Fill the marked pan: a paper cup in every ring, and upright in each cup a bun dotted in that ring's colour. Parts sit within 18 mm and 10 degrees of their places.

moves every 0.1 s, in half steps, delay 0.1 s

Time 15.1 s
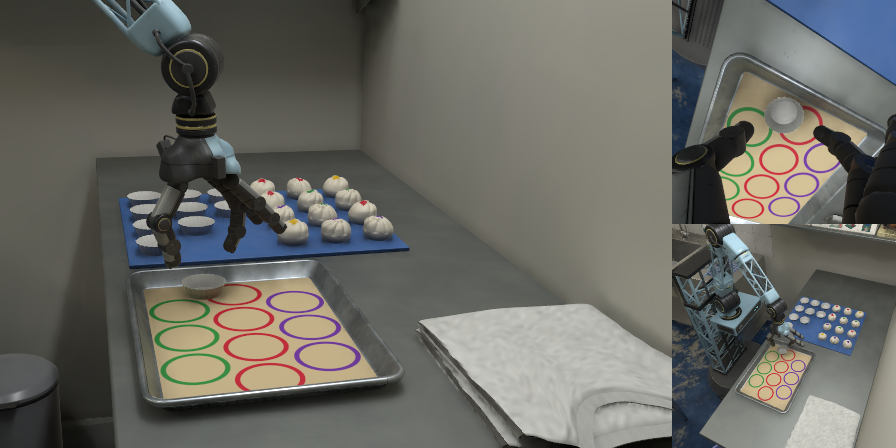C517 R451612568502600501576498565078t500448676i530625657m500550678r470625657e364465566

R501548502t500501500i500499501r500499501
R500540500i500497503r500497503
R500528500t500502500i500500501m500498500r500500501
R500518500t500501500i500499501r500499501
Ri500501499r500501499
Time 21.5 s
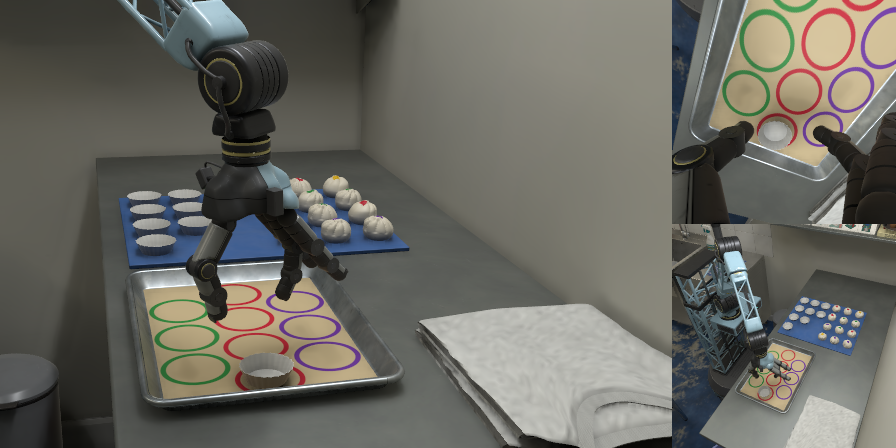C517 R472606517502600501577498564078t500448676i530622659m500549678r470621660e383472557

R446500609501504502500i500503497r500504496
R445502607501504502500r500502498
R448500608503506501500i500503497
R447500606503506501500
R447500606501506502500i500504496
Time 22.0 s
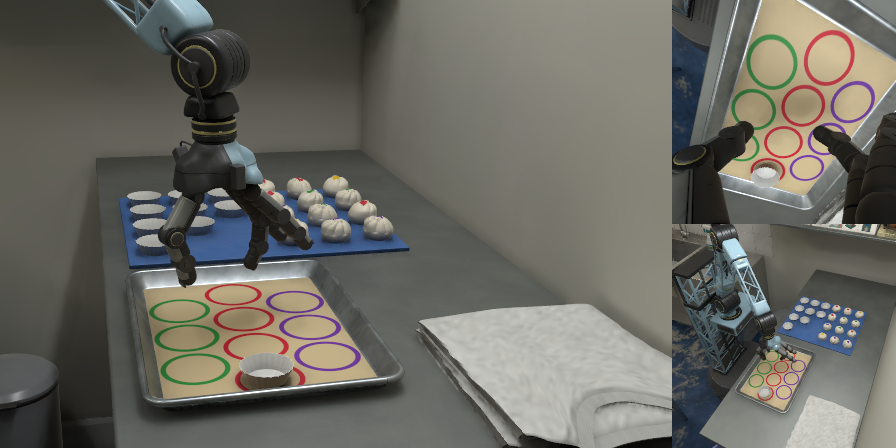C517 R459605543502600501580497560078t500448676i530622660m500549678r470625657e367466565

R448500608501506502500
R448500608503506501500
R447500606503506501500
R445500607501506502500
R447500606500506500500i500503497
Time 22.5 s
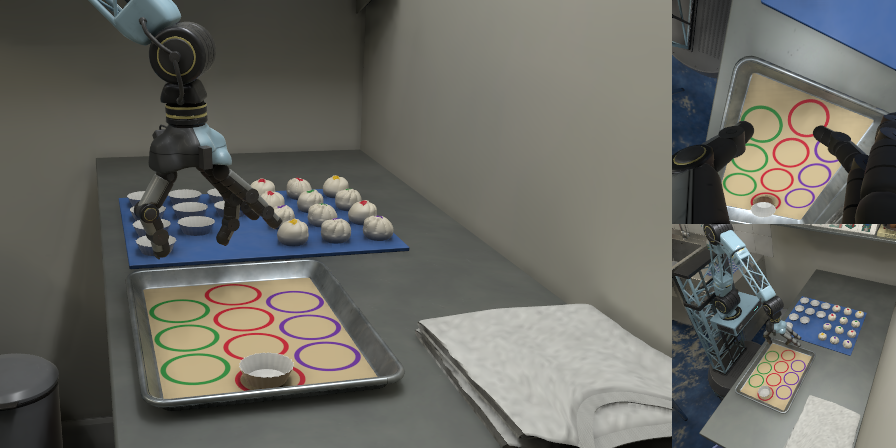C517 R445606570502600501583498556078t500448676i530622659m500550678r470625657e354463568

R445500607502504499500
R445500607503504501500i500504496
R448500608503504501500
R449502605501504502500i500503497
R451504600503504501500
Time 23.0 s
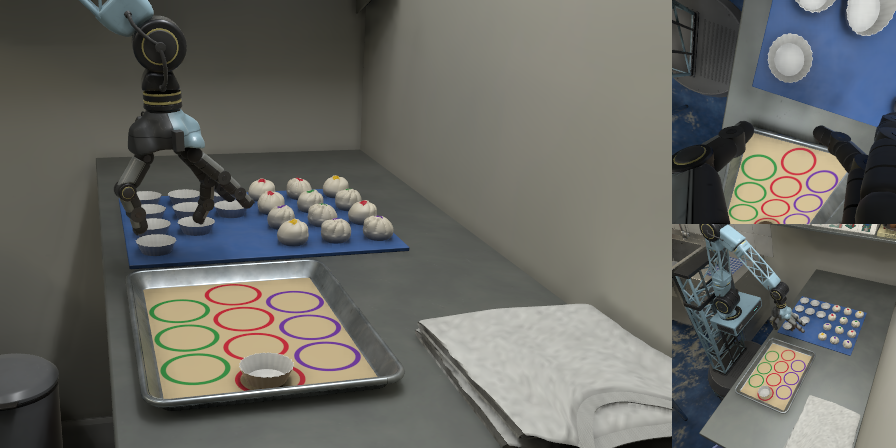C517 R431606597503600500585498552078t500448676i530621660m500550678r470625657e345462570

R454508589
R466510568503502501500
R480512541i500503497
R491508518
hold
